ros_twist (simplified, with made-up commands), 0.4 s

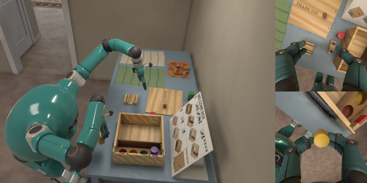R 343 -83 143, 1 -2 -100, 76 -65 2, 34, tips 0 -26 145, 12 25 146, -12 25 147. L 523 294 235, 24 10 -97, 34 -94 -1, 80, tips 0 49 145, 12 -48 147, -12 -48 147. Base. Camera 617 -838 1090, -9 77 -63, 99 14 4

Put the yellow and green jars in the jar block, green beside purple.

right_twist: {linear: {x: 0.026, y: -0.048, z: 0.098}, angular: {x: 0.01, y: 0.00, z: 0.12}}
right_gripper: {position: 0.019}
right_thumb: {thumb_x: 0.000, thumb_y: 0.000, thumb_z: 0.000}
right_index: {index_x: 0.000, index_y: 0.000, index_z: 0.000}
right_middle: {middle_x: 0.000, middle_y: 0.000, middle_z: 0.000}
left_twist: {linear: {x: 0.000, y: 0.000, z: 0.000}, angular: {x: 0.00, y: 0.00, z: 0.00}}
left_gripper: {position: 0.080}
left_thumb: {thumb_x: 0.000, thumb_y: 0.000, thumb_z: 0.000}
left_index: {index_x: 0.000, index_y: 0.000, index_z: 0.000}
left_middle: {middle_x: 0.000, middle_y: 0.000, middle_z: 0.000}
cmd_vel: {linear: {x: 0.000, y: 0.000}, angular: {z: 0.000}}
